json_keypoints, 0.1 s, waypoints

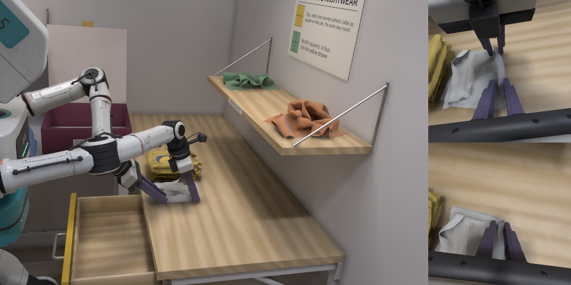R 661 37 819, 36 5 -93, 0 -100 -5, 18. L 549 37 819, 75 3 -67, 0 -100 -5, 20. Base. Camera 339 -1172 1504, 27 89 -36, 96 -26 9
{"right": {"points": [617.7, 31.6, 931.4, 660.7, 56.5, 820.4, 660.5, 18.1, 818.4]}, "left": {"points": [459.6, 33.3, 898.7, 549.0, 17.3, 817.7, 549.1, 56.8, 819.7]}, "base": [0.0, 0.0, 0.000]}

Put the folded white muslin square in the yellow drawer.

{"right": {"points": [618.3, 40.4, 927.6, 661.2, 58.7, 816.4, 661.2, 33.7, 815.0]}, "left": {"points": [460.9, 43.3, 897.2, 549.1, 33.9, 815.3, 549.1, 60.1, 816.5]}, "base": [1.0, 0.0, 0.000]}
